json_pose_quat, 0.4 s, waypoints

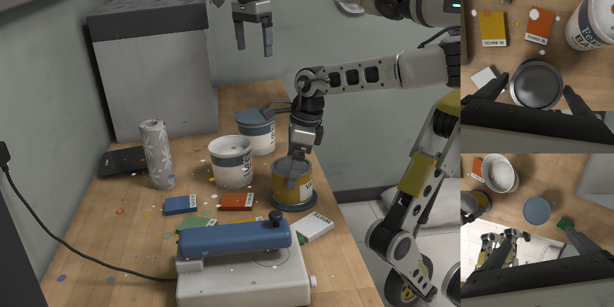R 347 -428 290, 0 0 -100, 0 -100 0, 110. L 457 -163 78, 20 -16 -97, -64 -77 0, 110. Camera 989 501 562, -44 -77 -45, -83 54 -11
{"right": {"position": [0.347, -0.428, 0.290], "rotation": [0.000, 1.000, 0.000, 0.000], "gripper": 0.110}, "left": {"position": [0.457, -0.163, 0.078], "rotation": [0.043, 0.932, -0.338, 0.124], "gripper": 0.110}}

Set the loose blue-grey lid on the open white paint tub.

{"right": {"position": [0.347, -0.428, 0.291]}, "left": {"position": [0.459, -0.167, 0.060], "rotation": [0.045, 0.933, -0.334, 0.123]}}
